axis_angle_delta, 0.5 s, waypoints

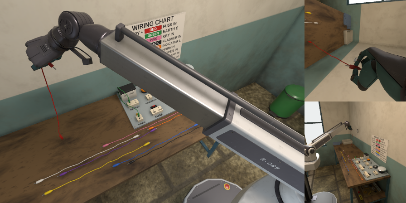R 730 626 529, 74 22 -64, -29 96 -1, 0, tips 16 38 104, 21 58 104, 7 32 70, -8 29 64, -17 31 56. Base. Camera 158 450 841, 61 -23 -76, -39 -92 -3

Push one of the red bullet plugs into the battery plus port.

position: 0.0 0.0 -0.1; rotation: 0.74 -0.48 0.46 0.1; thumb: 0.2 0.3 -0.3; index: -0.1 -0.5 -0.2; middle: 0.0 0.0 0.1; ring: 0.0 0.0 -0.1; little: 0.0 0.0 0.1
base: 0.0 0.0 0.0
